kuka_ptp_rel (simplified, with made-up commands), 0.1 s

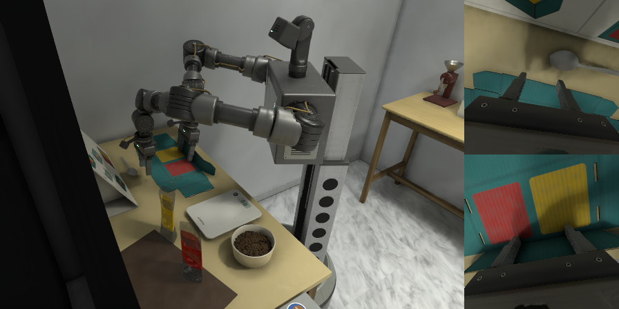R joints 100 18 -110 118 -65 -12 -20, 475 -96 22, 20 11 -97, 48 -88 0, 90. L joints 101 -6 -120 60 -69 20 9, 621 41 37, 6 4 -100, 51 -86 0, 60. Torso joints 639. Base. Camera 341 1148 808, -5 -84 -54, -100 4 3

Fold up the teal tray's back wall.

R: PTP_REL {A1 -0.64, A2 -0.20, A3 -0.29, A4 -0.55, A5 0.27, A6 -0.51, A7 -0.41}
L: PTP_REL {A1 -0.22, A2 -0.15, A3 -0.58, A4 -0.19, A5 0.58, A6 0.17, A7 0.12}
